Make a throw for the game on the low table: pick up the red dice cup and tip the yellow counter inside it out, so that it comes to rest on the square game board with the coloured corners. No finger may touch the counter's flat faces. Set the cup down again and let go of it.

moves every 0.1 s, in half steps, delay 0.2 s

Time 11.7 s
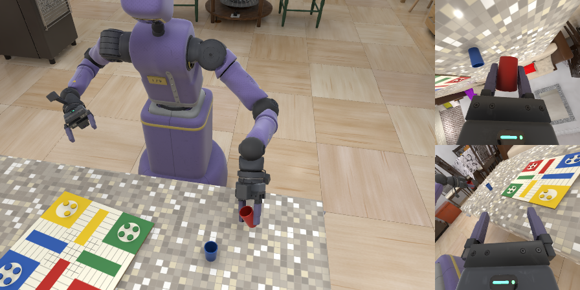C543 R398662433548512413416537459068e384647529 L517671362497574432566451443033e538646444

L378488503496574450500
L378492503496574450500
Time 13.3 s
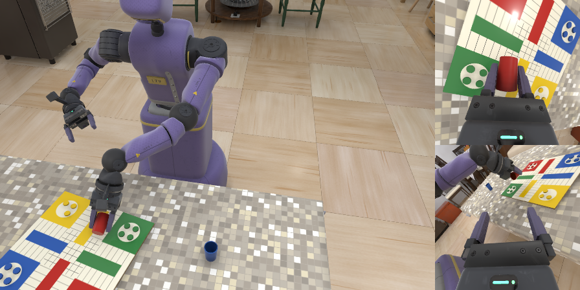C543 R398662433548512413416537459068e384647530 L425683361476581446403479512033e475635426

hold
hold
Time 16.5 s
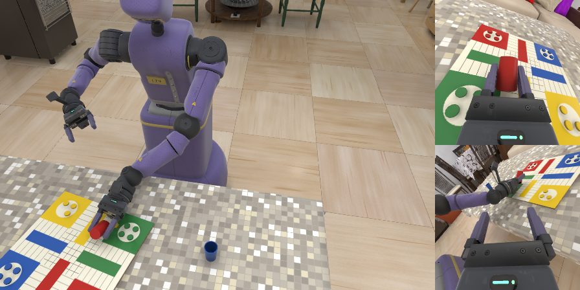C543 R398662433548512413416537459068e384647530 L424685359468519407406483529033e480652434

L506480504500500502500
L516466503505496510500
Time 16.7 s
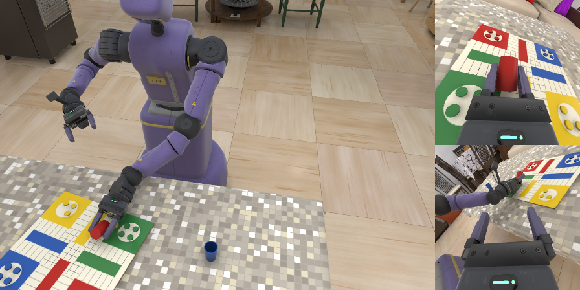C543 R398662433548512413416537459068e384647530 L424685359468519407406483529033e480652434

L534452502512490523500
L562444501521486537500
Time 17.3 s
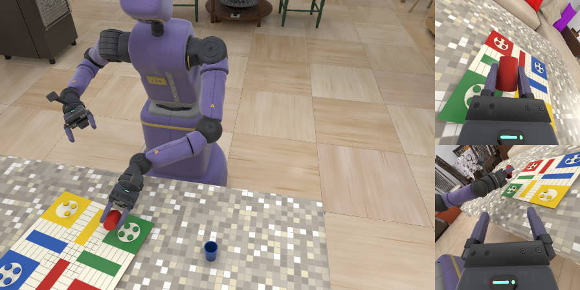C543 R398662433548512413417537459068e384647529 L440672359473526407414450511033e505651430

L624482501531462570500
L626488501531458570500
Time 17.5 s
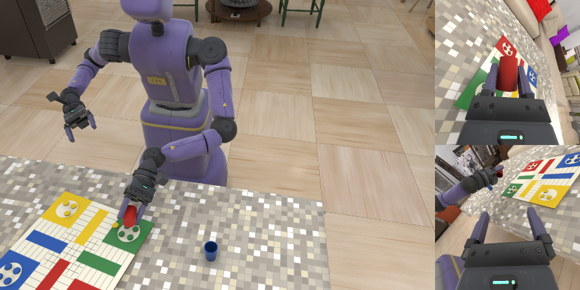C543 R398662433548512413417537459068e384647530 L450669359476530408424435499033e510652431

L626494501531456570500
L624500501529454570500
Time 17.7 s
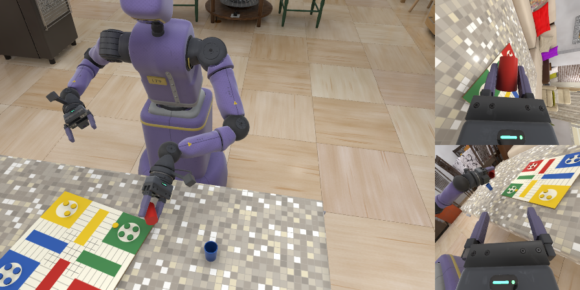C543 R398662433548512413417537459068e384647529 L463667360480535408445419481033e519652435

L624502501527450570500
L624506501525448570500
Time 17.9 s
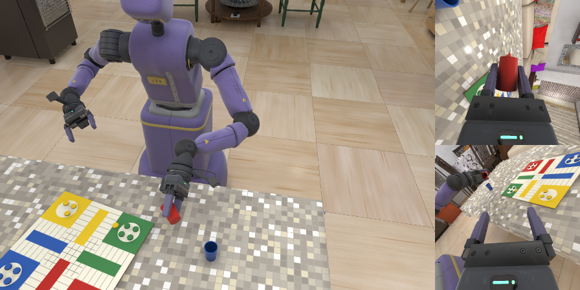C543 R398662433548512413416537459068e384647529 L477666360485541410472411464033e527651439

L623512503523446569500
L623516503523444567500e538482529
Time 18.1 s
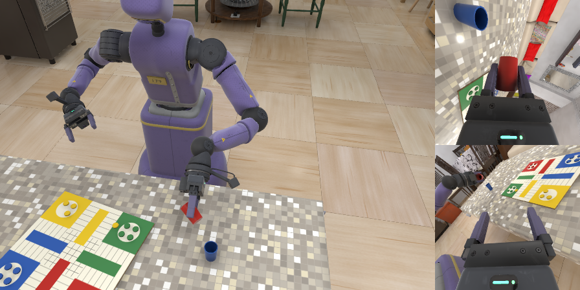C543 R398662433548512413416537459068e384647529 L490667360489547412503412453033e533650443

L625520503521444565500
L625526503519442565500
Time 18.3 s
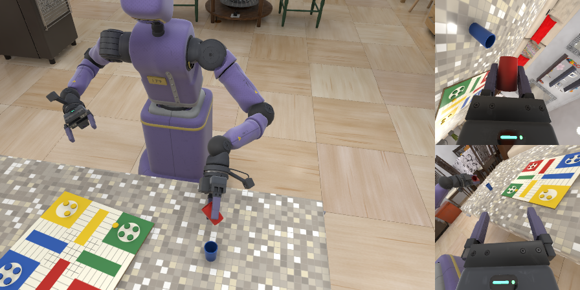C543 R398662433548512413416537459068e384647529 L503668360493552415535421449033e538649447

L623532503517440563500
L617542504514442557500
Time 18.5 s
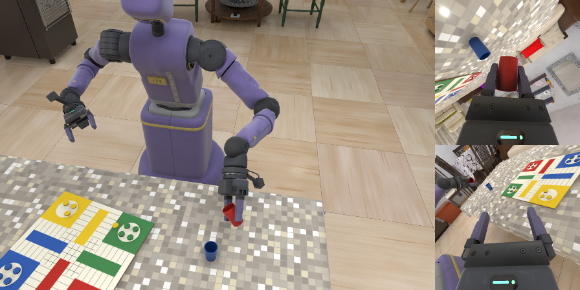C543 R398662433548512413416537459068e384647529 L520671361498558419569442456033e543646452

L609552504514444553500
L589560506511450545500
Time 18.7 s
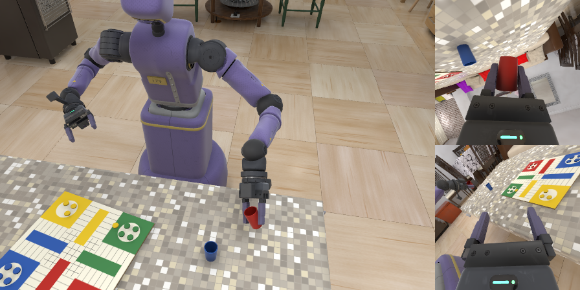C543 R398662433548512413416537459068e384647529 L533674361501563422588463471033e544645453

L563560505509458535500
L538554505506470524500
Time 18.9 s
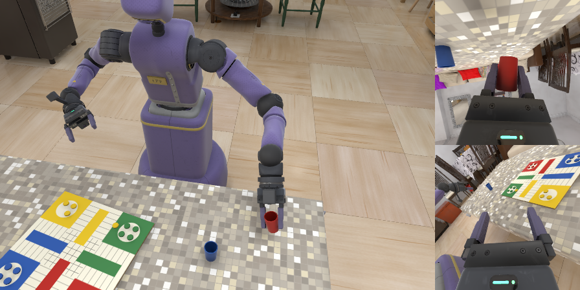C543 R398662433548513413416537459068e384647529 L544680361503567425598483489033e543647453

L520546505505482514500
L508534503503490508500
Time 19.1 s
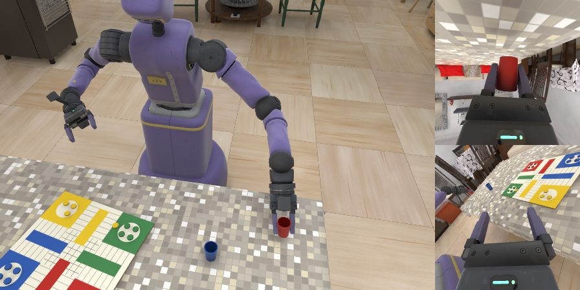C543 R398662433548513413416537459068e384647529 L549685361505569427600493500033e542648452

L502520502
L498510502
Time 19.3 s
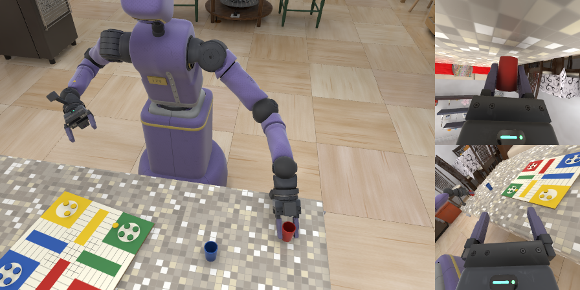C543 R398662433548513413416537459068e384647529 L552691362506570429600499507033e540649451

hold
hold
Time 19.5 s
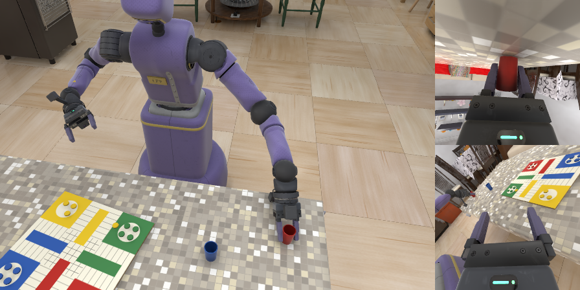C543 R398662433548513413416537459068e384647529 L552693362506570429600500509033e539650450

hold
hold
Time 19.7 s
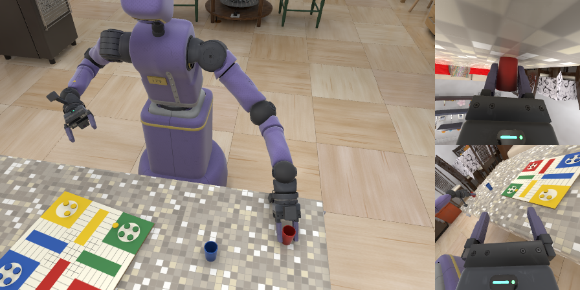C543 R398662433548513413416537459068e384647529 L552694362506570429600500509033e539650450

hold
L496500502
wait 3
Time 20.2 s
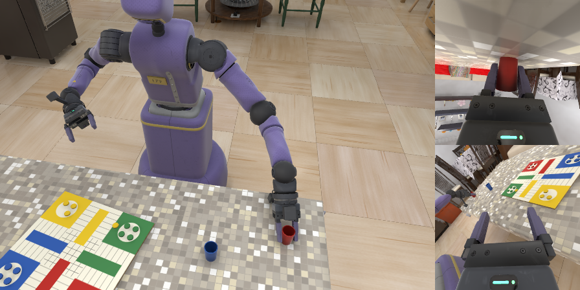C543 R398662433548512413416537459068e384647529 L552694362506570429600500509033e538650450

L498500502500500500535
hold
hold
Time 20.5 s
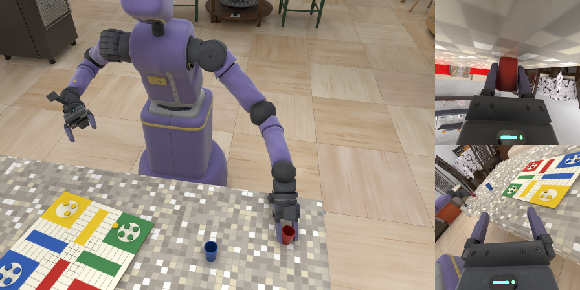C543 R398662433548512413416537459068e384647529 L552694362506570429600500509037e538650450

hold
hold
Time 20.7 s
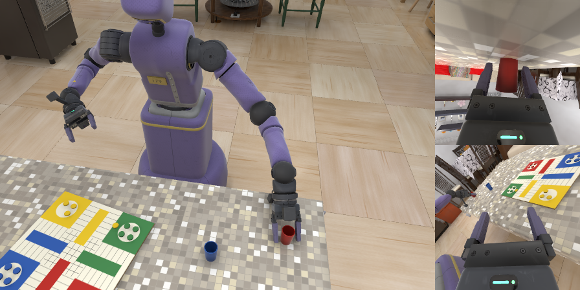C543 R398662433548513413416537459068e384647529 L552694362506570429600500509066e538650450

hold
L498492506
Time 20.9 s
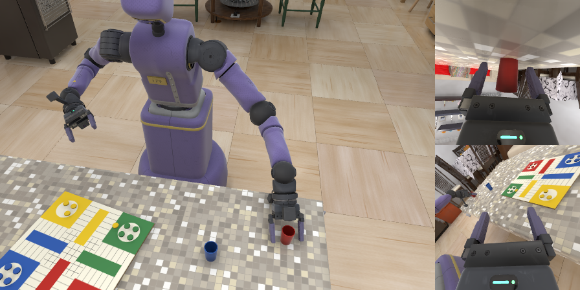C543 R398662433548513413416537459068e384647529 L552694362506570429600500509068e538650450

L497482516
L498464532
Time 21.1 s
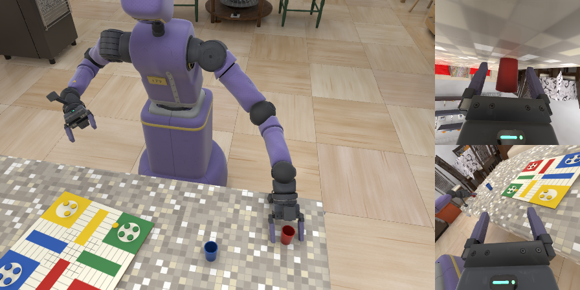C543 R398662433548513413416537459068e384647529 L552694362506570429600500509068e539650450

L497444548
L496430556
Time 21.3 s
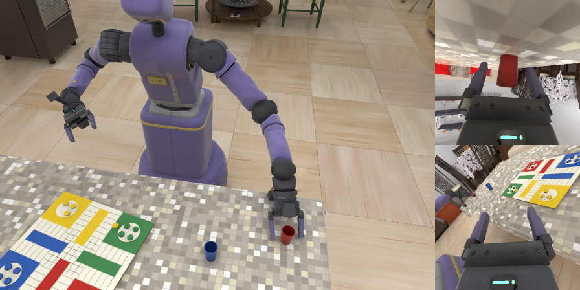C543 R398662433548513413416537459068e384647529 L551692364506570429600500509068e540650452

L496424554
L495432544
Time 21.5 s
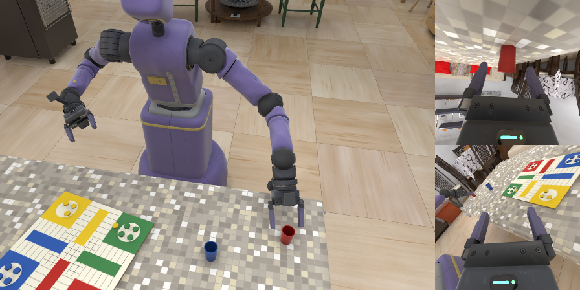C543 R398662433548512413416536459068e384647529 L551683371507570429600500509068e548645461

L494452529
L497470514
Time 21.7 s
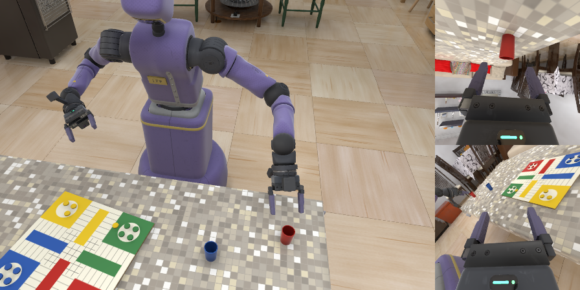C543 R398662433548512413416537459068e384647529 L551677375507570429600500509068e550642464

hold
L500496504
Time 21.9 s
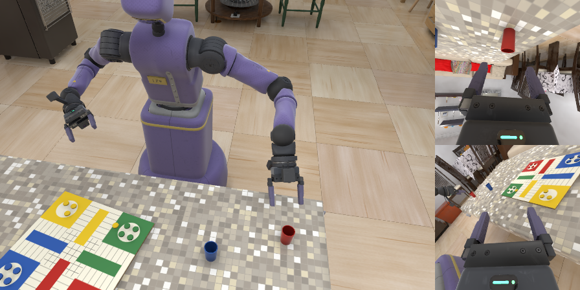C543 R398662433548512413416537459068e384647529 L550672377506570429600500509068e553638467

hold
hold
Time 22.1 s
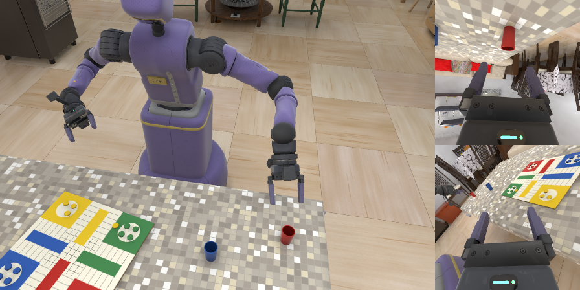C543 R398662433548513413416537459068e384647529 L550672377506570429600500509068e553638467

hold
hold
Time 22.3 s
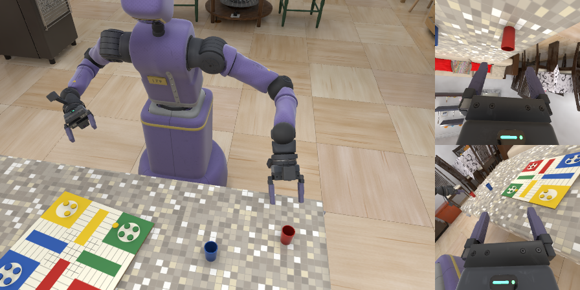C543 R398662433548513413416537459068e384647529 L550672377506570429600500509068e553638467

hold
hold
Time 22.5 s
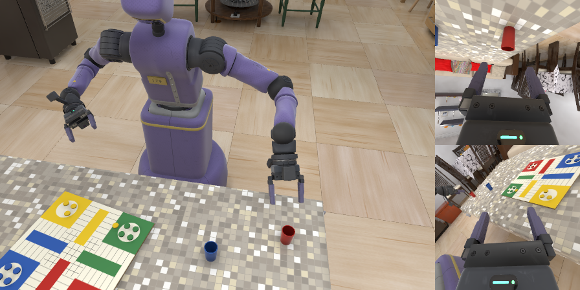C543 R398662433548513413416537459068e384647529 L550672377506570429600500509068e553638467

hold
hold
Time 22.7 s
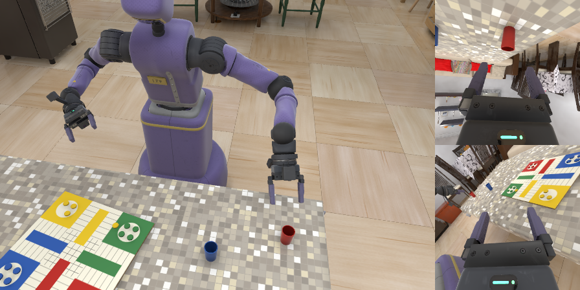C543 R398662433548513413416537459068e384647529 L550672377506570429600500509068e553638467

done
